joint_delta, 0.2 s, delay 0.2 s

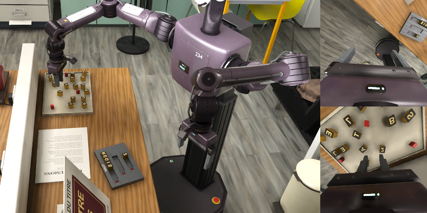R joints 104 73 -118 75 -77 8 145, 453 -537 887, 0 1 -100, 80 60 0, 33. L joints 157 45 -147 101 -82 40 126, 456 331 1127, 0 0 -100, 0 -100 0, 110. Torso joints 715. Base. Camera 1175 827 2029, -56 -52 -64, -74 67 10

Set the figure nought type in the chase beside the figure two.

R464486508383514525528500 B500500500
